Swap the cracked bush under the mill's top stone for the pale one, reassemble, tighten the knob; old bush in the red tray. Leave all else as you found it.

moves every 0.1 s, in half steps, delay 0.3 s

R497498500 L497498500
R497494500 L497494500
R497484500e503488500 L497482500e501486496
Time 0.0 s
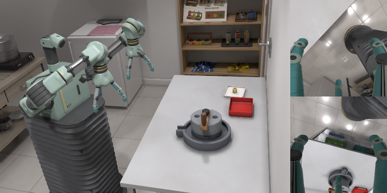C529 R437674565500600500553500585142t500418647i571541647m429541647e381637530 L471675642500600500447500415142t500582647i571459647m429459647e473641707

R497468500e503472500 L497468500e501470496
R496452501e503456500 L497452500e501454496
R496440501e501446504 L497440500e499446496
R496438501e501446504 L497438500e499446496
R497444500e503450503 L497442500e499448496
R497450500e504452501 L497450500e501452496
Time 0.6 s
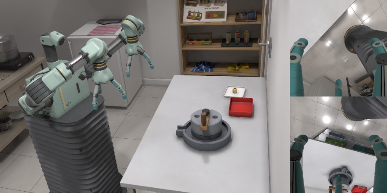C529 R437669565500600500553500585142t500418647i571541647m429541647e381633530 L471670642500600500448500415142t500582647i571459647m429459647e472636707

R499448501e504452501 L497448500e501450496
R497448500e504450501 L497448500e503452497
R497446500e503450500 L496446501e501450496
R497448500e503452500 L496448501e503452497
R497448500e503452500 L496448501e501450496
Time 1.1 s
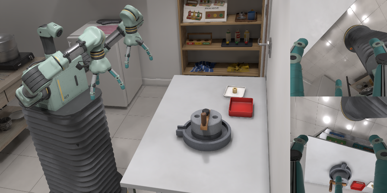C529 R437657565500600500553500585142t500418647i571541647m429541647e381621531 L471658642500600500447500415142t500582647i571459647m429459647e472624707

R497448500e503452500 L497448500e501452496
R497456500e504458499 L497456500e504456496
R497470500e506468494 L497468500e506468497
hold
hold
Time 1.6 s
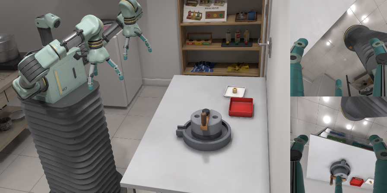C529 R437646565500600500553500585142t500418647i571541647m429541647e381609531 L471647642500600500447500415142t500582647i571459647m429459647e472613707

R497498500
hold
hold
hold
B501501498
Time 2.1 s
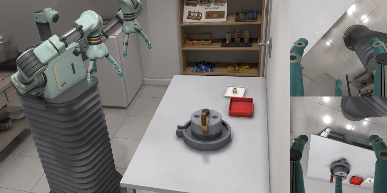C529 R437642565500600500553500585142t500418647i571541647m429541647e381605530 L471643642500600500447500415142t500582647i571459647m429459647e473609707

B503506490
B508513477
B513520463
B517526451
B521532441
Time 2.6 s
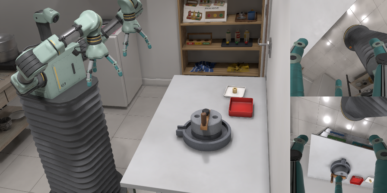C529 R437642565500600500554500584142t500418647i571541647m429541647e380605530 L471643641500600500447500415142t500582647i571459647m429459647e474609707

B524536433
B526538427
B528540424
B528540424
B527539427
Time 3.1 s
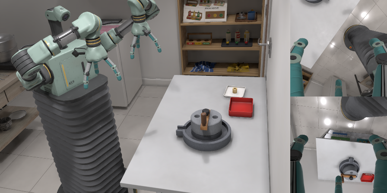C529 R437642558500600500569500573142t500418647i571541647m429541647e374605535 L485643626500600500432500427142t500582647i571459647m429459647e500609690

B524536432
B522532439
B518527449
B514521461
B509514474
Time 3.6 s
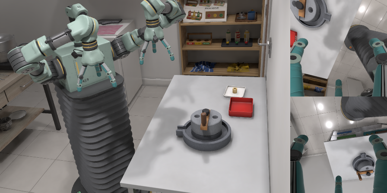C529 R434642549500600500586500551142t500418647i571541647m429541647e367605543 L499643601499600500414500448142t500582647i571459647m429459647e530609659

B504507487
hold
hold
hold
hold
